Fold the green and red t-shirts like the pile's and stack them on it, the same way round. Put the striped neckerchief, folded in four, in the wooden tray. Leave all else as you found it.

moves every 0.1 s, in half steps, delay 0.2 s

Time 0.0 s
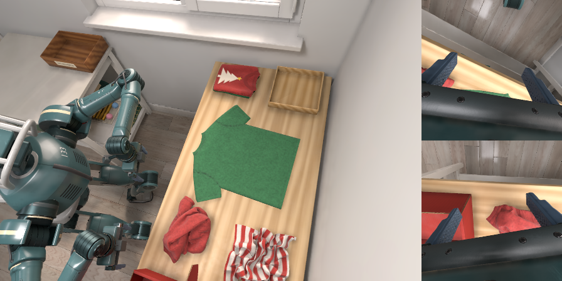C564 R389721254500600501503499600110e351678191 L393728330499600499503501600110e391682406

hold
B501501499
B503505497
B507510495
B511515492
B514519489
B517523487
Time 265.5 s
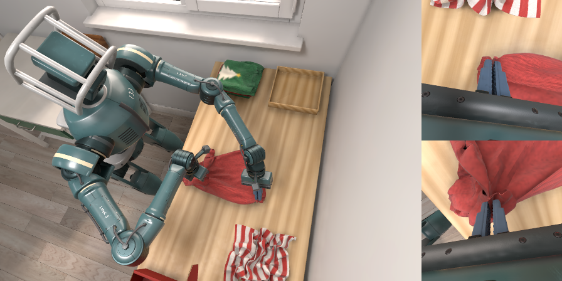C564 R452738322507600506584497446007e417673251 L510750298504584447405520525004e471691392

R504530515 L507496525506502502500
R504534515 L508500527506502502500
R505534513 L509508526506500502500
R504534512 L509516526508500503500
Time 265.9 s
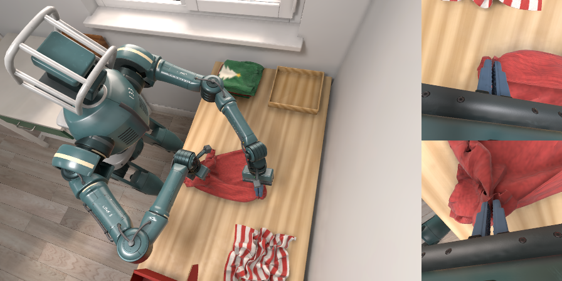C564 R453743325508599507584497446007e419676253 L511749302502586449405518526004e472690394

R503532509 L508522523508500503500
R503526507 L506522519506500502500
R501518506 L502520514
R500512503500500500503 L503516509502500501510
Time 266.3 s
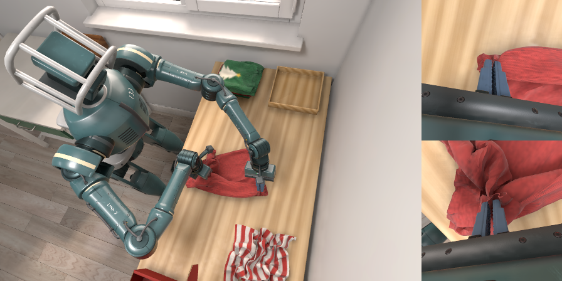C564 R454750327508599507584497445007e421680256 L513752307500589454405515527004e472690395

R500508500 L503508507502500501506
L502502501
hold
R500500500500500500510 L500500500500500500510
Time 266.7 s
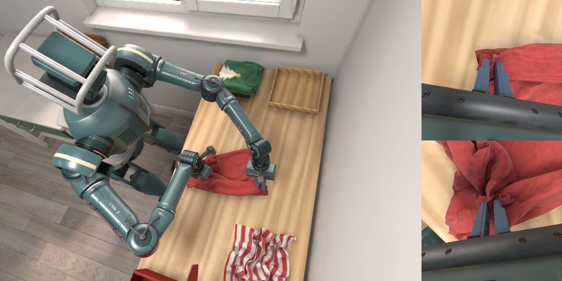C564 R454753328508599507584497446009e422682257 L513755309499590456405513527009e472691395

L500500500
hold
hold
hold
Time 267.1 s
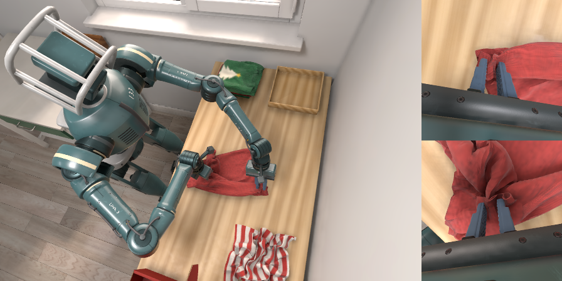C564 R454753328508599507584497445019e422682257 L513755309499590456405513527019e472691395

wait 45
R500500500500500500509 L500500500500500500510
hold
hold
hold
R500498500 L500498500
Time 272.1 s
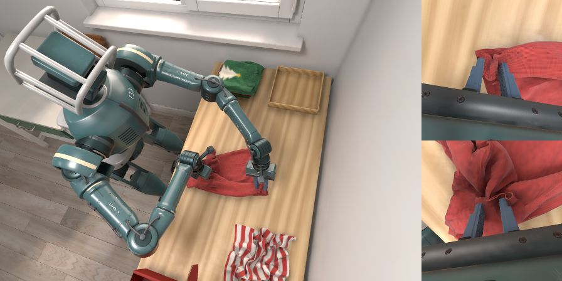C564 R454753328508599507584497445028e422682257 L513755309499590456405513527029e472691395

R500484497501500498500 L499488502500500497500
R499468492504500498505 L499474504500500497503
R499448484506500495500e478470475 L501458508500500497500
R499436480507500493503e470464467 L502448514
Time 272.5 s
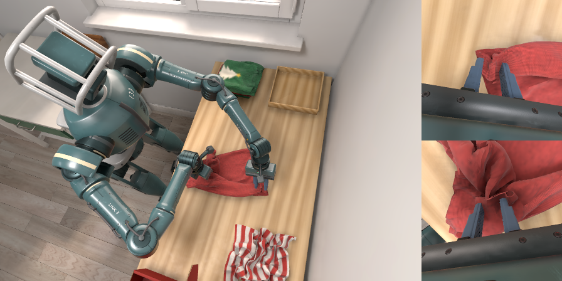C564 R454751327508599508584497445029e422681256 L513753309501590456405514527030e472691396

R500440476509500494500e464468465 L504450522497498498500
R501454471510500492500 L503460527
R507470469511498491500 L506470533496496502500
R512480465511496491500 L507476539494494505503
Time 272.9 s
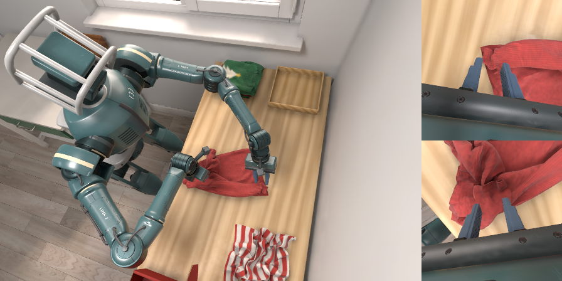C564 R454739323513598513584496445036e415675250 L514743313503589454405516526032e475686402

R519486462511496491500 L508482547493494507500
R524488458513496492503 L510484556493496507500
R531490456513496492500 L511486564493496507500
R538492453513496492500 L511488571493494507500
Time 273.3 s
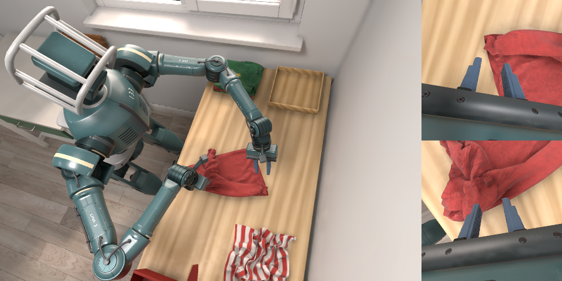C564 R456735315520595522585495447036e405674243 L516738322501587451403514522035e477684413

R544494450511496491500 L514490578494494505500
R551494448511496491500 L517490585494494505500
R555494446511496491500 L518492593493494507500
R558496445513496492500 L517494597493494507500
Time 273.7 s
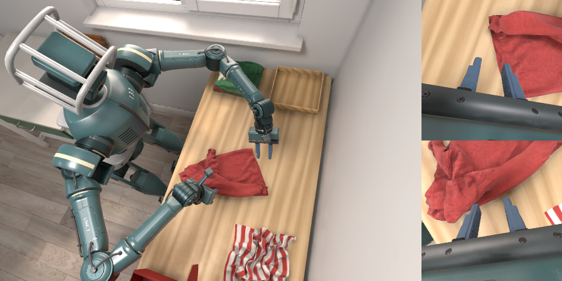C564 R465733305525592532586494449039e396675239 L519735338500584446402511517035e477685428

R557498447510496492500 L515498594494496505500
R549500454509498494500 L514498581494498505500
R537500467506498495500 L512498560495498504500
R526500479505498496500 L509500543
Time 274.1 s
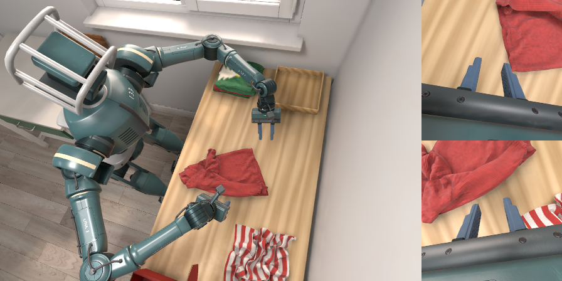C564 R477732293529587540587493451039e394678238 L523734358499581442401508513035e473686444

R515500489 L504502522
hold
hold
hold
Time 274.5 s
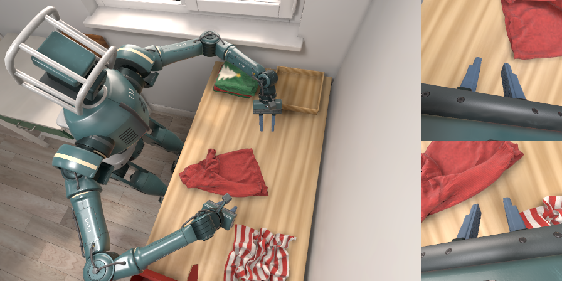C564 R482732289531585543587493451039e396679239 L525734366498580440401506512035e471686450

L489504495500496503500
L478510490500494503500
L465518483502490504500
L457526478502488504500
L451532473503486507500e496498509
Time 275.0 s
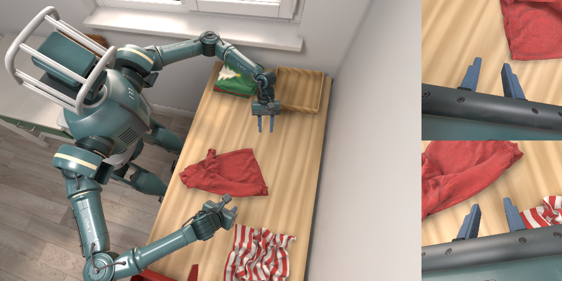C564 R482732289531585543587493451039e396679239 L522735364498581441401505510035e470687451

Re500492500 L449536472503484507500e497504505
L450538470501482506500e497510500
L451542469500482503500e497510500
L459538471499484502500
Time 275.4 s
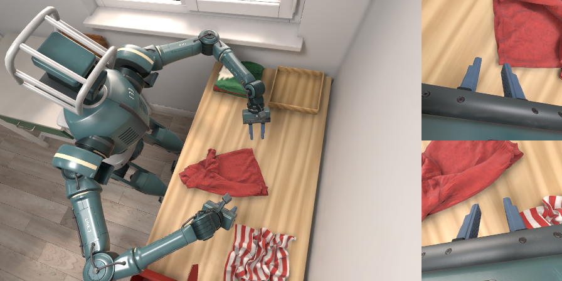C564 R482732289531585543587493451039e396679238 L513741359501582443400501500035e469687453

L467532474499486502500
L475526483500488500500
L484520489500492500500
hold
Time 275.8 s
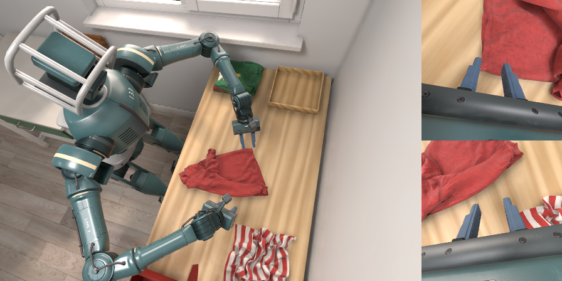C564 R482732289531585543587493451039e396678238 L504749353507582443401499487035e469690452

hold
L500500500
hold
L500502500
L499510502
L498518503
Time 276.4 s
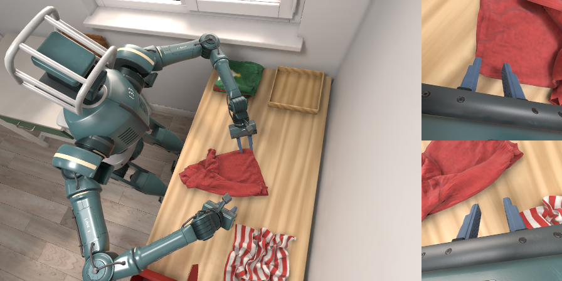C564 R482732289531585543587493451039e396678238 L502752352509582443401499484035e469691452

L498524503
L498524503
L499518502
L500510500500500500497
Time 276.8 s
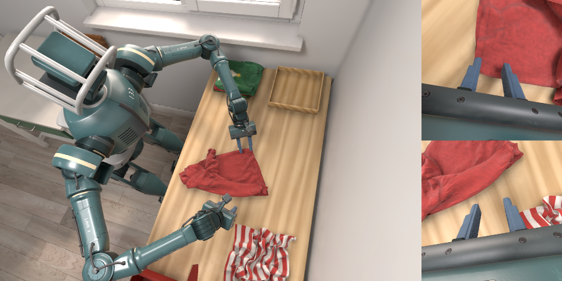C564 R482732289531585543587493451039e396678238 L501755352509582443401499484035e468692452

L500508500500500500509
L500508500
L500508500
L499508502
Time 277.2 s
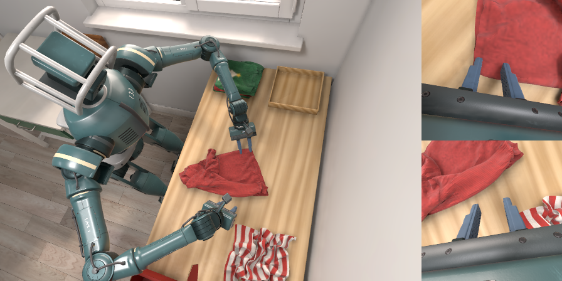C564 R482732289531585543587493451039e396678238 L501758352509582443401499484034e468694451

hold
L500510500502500501497
hold
L499508502
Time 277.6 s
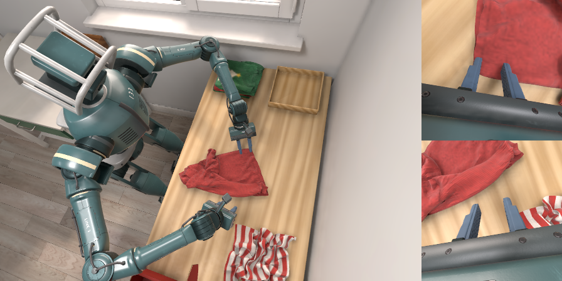C564 R482732289531585543587493451039e396678238 L501758352509581443401500484034e468694451

hold
L499508502502500501497
hold
L499510502502500501496
hold
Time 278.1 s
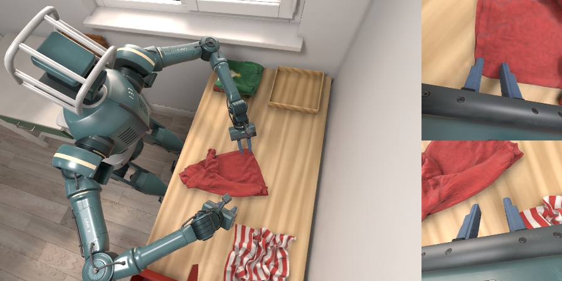C564 R482732289531585543587493451039e396678238 L501758352509582443401500484028e468694451

L499508502502500501497
hold
L499510502502500501497
R500500500
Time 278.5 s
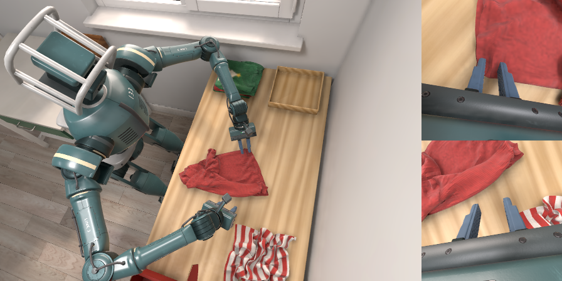C564 R482732289531585543587493451039e396678238 L501758352509582443401500484022e468694451

L499508502502500501497
hold
L499508502502500501492
L499510502502500501492
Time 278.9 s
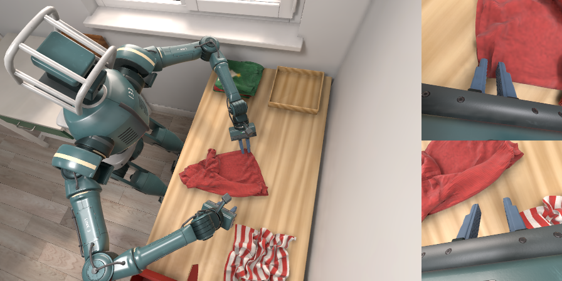C564 R482732289531585543587493451039e396678238 L501758352509581443401500484017e468694451

hold
L498508503502498501495
hold
L499510502502500501500
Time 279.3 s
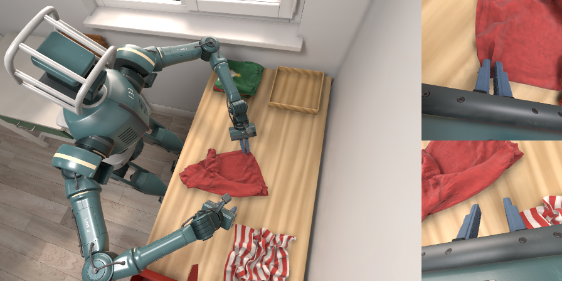C564 R482732289531585543587493451039e396678238 L501758352509581443401500484008e468694451

hold
hold
hold
hold
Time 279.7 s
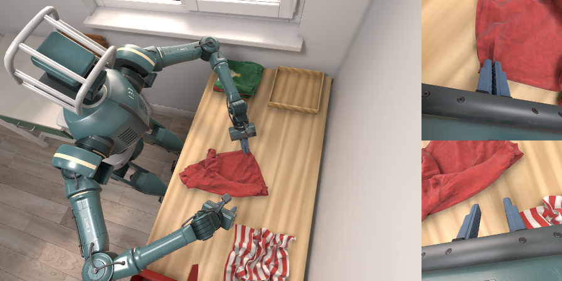C564 R482732289531585543587493451039e396678238 L501758352509581443401500484004e468694451

L499508502
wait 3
R507502507 L502506504502502501500
R516502516501498498500 L507504507502504501500
R524504524504496498500 L515502510502506501500
R529504532506494499497 L521500512503506500500
R534506538506494499500 L524496512503508500500
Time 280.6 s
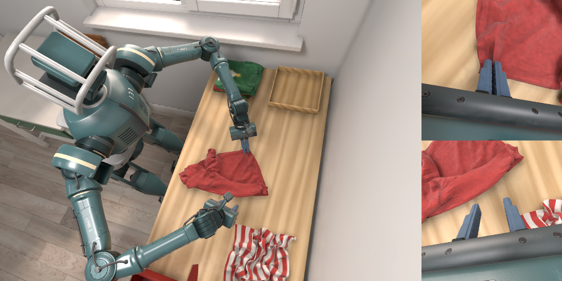C564 R484732291531584543587492452039e397679239 L502758353508582443401499486004e468694451

R539506542506492499500 L525492513500510500500
R539508542506492499500 L525492513500510500500
R538510543506494499500 L524494514500510500500
R536512542507494497500 L524494512500510500500
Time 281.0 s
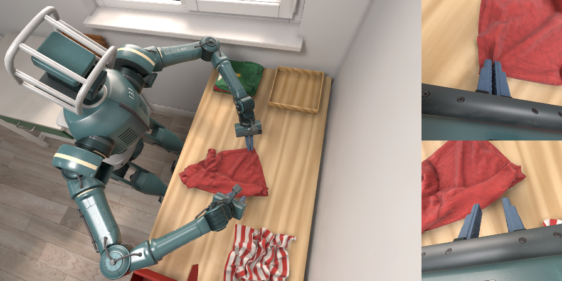C564 R492733299529582549590494457036e405681244 L507757355504582443400500492004e468694451

R535512544507492497497 L522496513500510500500
R535512544508492499500 L522498513500510500500
R535514544508492499500 L522500513500510500500
R534514543510492500500 L524500512502508501500
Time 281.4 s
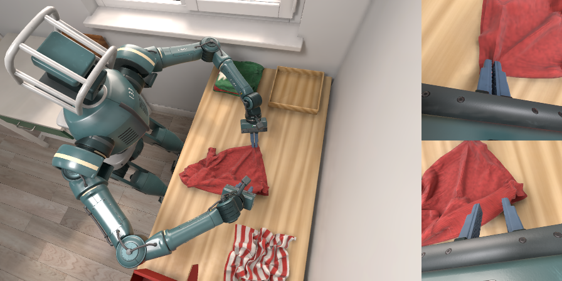C564 R499736309527580554592495461033e414685250 L512756358500582443400500500004e469694449

R534516543510490500500 L524500512503508500500
R534518543510490500500 L522500513501510498500
R534520543510490500500 L522500513500510500500
R532522544513490499500 L522502513500510500500
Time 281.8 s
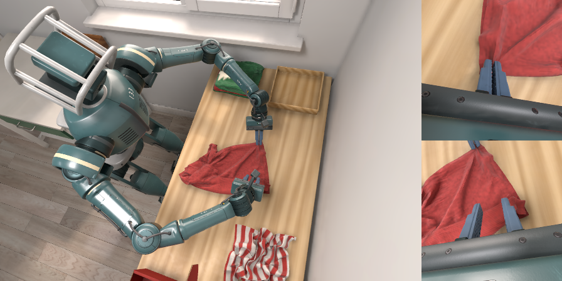C564 R507739317524575561595497467033e422689259 L517756361496583444400500506004e470694447

R531524543513492499500 L521502512500510500500
R527524538510492500500 L519502511500510500500
R523518530507492500500 L515502510500508500500
R516514523 L511502508
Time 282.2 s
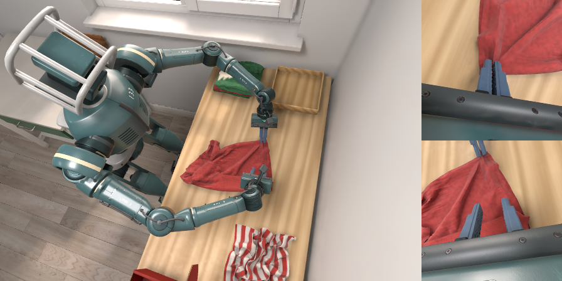C564 R514744326519570569597499474033e430694272 L521757363492582444401499514004e471695444

R511508515503498500500 L508502506500502500500
R505504506
L500500500500502500500
R500500500 L500500500
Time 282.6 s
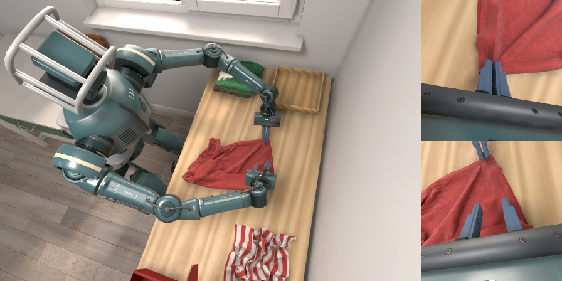C564 R517746331517567572597500477033e435696282 L524757365490582444401499517004e471695442

hold
hold
R501502498496500499500
R501506498490500500500 L500500500503500500500
R503510500484500501500 L500500500504500498500
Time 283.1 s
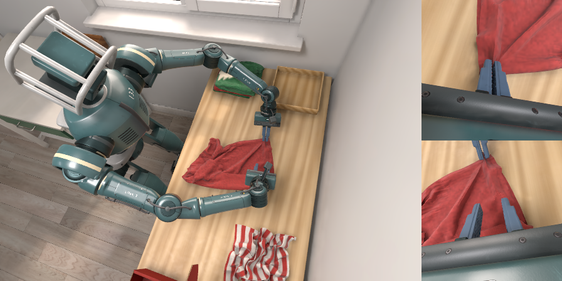C564 R517746331517567572597500477033e435696283 L524757365490582444402499517004e472695441

R504514501480500501500 L500500500506500499500
R506518499476500500500 L502500501506500499500
R504518498473502501500 L501498498506500499500
R504518498473502501500 L500498500506500499500
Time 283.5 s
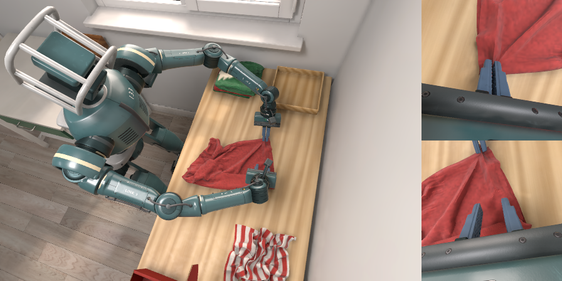C564 R518748331516574565597498477033e436694284 L524757365490584446401500517004e472695441

R504518498472500502500 L500498500506500499500
R507518497472500502500 L502500501506500499500
R504518498474500502500 L502500501506500499500
R504516498477502501500 L500500500506500499500
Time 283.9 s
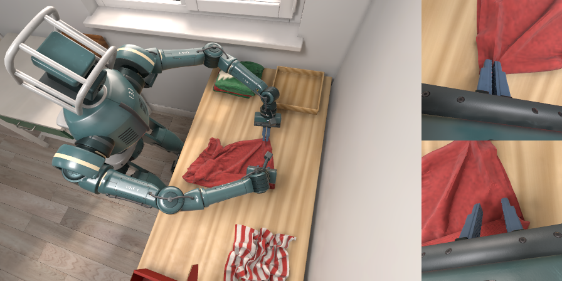C564 R519752330516586548597495478033e438691288 L524757365491586450401500517004e472693440

R504512498480502501500 L501500498504502498500
R503510500484500501500 L501500498504502498500
R501506498490500500500 L502500501503500500500
R500502500494500501500
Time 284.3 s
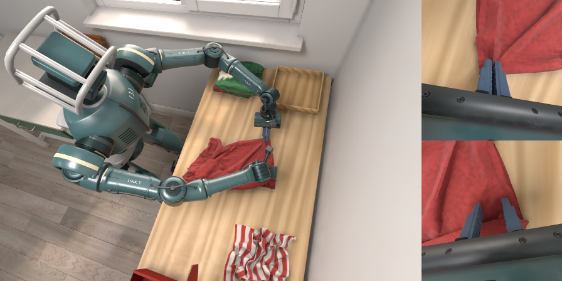C564 R520756330515593533597492478033e440689294 L524757365492588453402500517004e473693439

hold
hold
hold
R500502500
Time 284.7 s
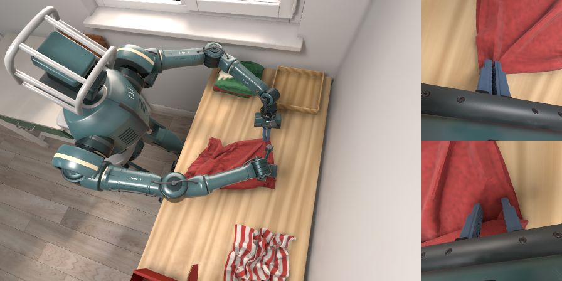C564 R520756330514595528597492478033e441688297 L524757365492588454401500517004e473692439

hold
R500504500 L500502500
hold
R500502500 L500502500
R500502500 L500502500
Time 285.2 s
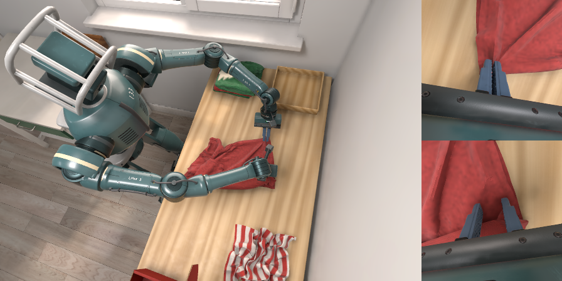C564 R520757330514595528597492478033e441689297 L524757365492588454401500517004e473692439

R500504500
R500504500 L500502500
R500502497 L500502503
R497502491 L500504510
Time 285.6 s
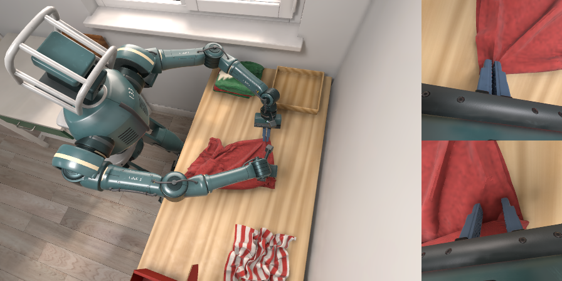C564 R520758330514595528597492478033e441689298 L524757365492588454401500517004e473693439

R496504485 L501502516503500500500
R494504484502500501500 L500502517
R494502484 L500502517
R497502483502500501500 L500504517
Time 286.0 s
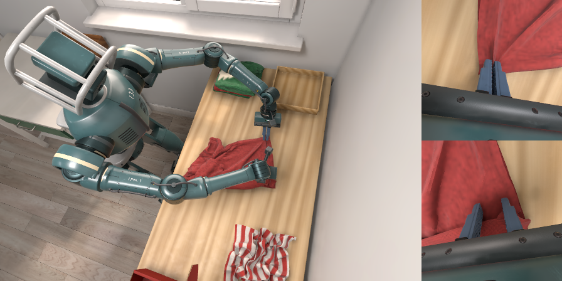C564 R519758328514595528597492478033e440689296 L524758367492589455401500517004e473693440

R496504485 L502502518
R494504484502500501500 L502502518503500500500
R495502482 L502502518
R495502482500498503500 L500502517503500500500
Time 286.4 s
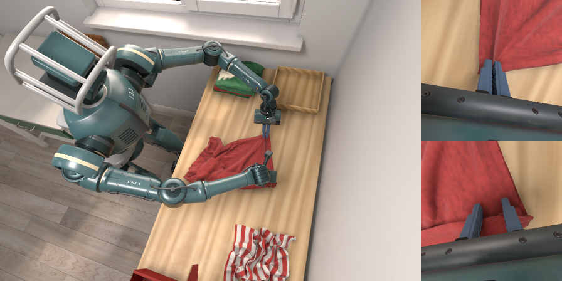C564 R518758325514594530597493478033e440689293 L525758371492589455401500517004e472693442

R494502484500498503500 L502504518
R496502485502500501500 L502504518503500500500
R496502485502500501500 L501504520
R496502485 L501504520
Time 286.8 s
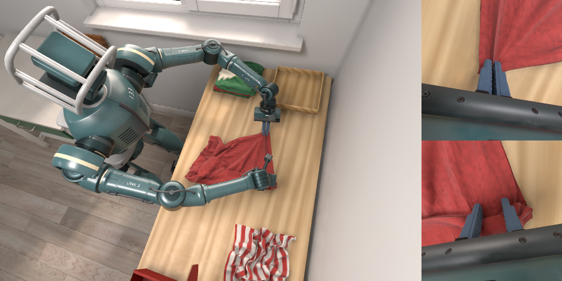C564 R517758322512594531598494479033e439690290 L525759374493589456401500517004e472692444

R494502484 L501504520504500501500
R495502482502500501500 L501504520
R495502482 L502504521
R497502483500500503500 L502504521
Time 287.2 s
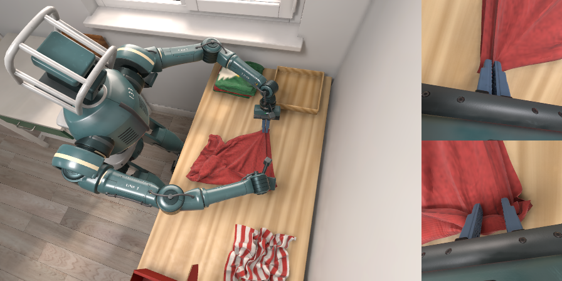C564 R516758319512594532598495479033e438690287 L525759377493590457401500517004e471692446

R498502486 L500504517503500500500
L500504510
hold
hold
